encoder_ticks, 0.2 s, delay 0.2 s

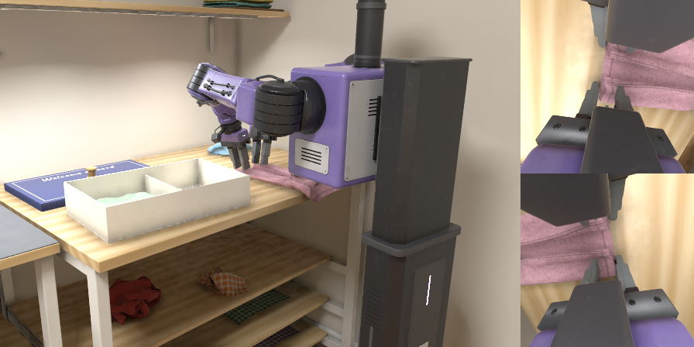R joints 102 17 51 59 -21 -80 -49, 603 -115 29, -14 22 -96, 98 15 -10, 32. L joints 98 3 60 55 -30 -75 -19, 591 -28 29, -6 -25 -97, -98 -15 10, 32. Torso joints 688. Base. Camera -739 906 455, 77 -58 -27, -60 -80 1
3211,2239,2628,2724,1814,1135,1491,32,3158,2079,2729,2670,1702,1195,1827,32,688,0,0,2048

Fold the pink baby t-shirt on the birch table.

3195,2235,2625,2714,1807,1150,1480,32,3142,2072,2723,2658,1696,1208,1815,32,688,0,0,2048
